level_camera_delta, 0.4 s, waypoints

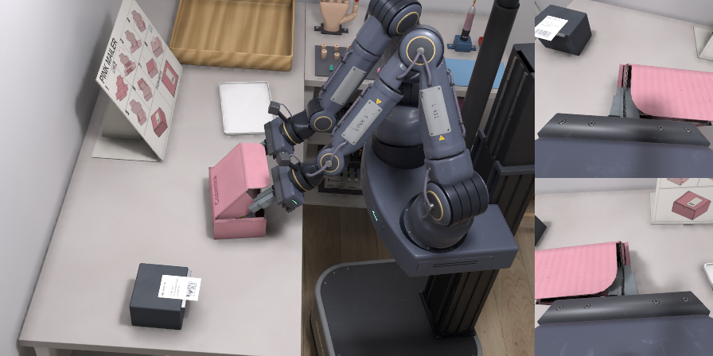R 20 1291 1360, -78 62 -8, -10 1 100, 2. L 39 1290 1199, -77 63 -9, -13 -1 99, 2. Base. Camera 1393, 4 71 71, 100 -5 0

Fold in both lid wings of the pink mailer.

R499500500500500500499 L500501501500500500522 B500500500
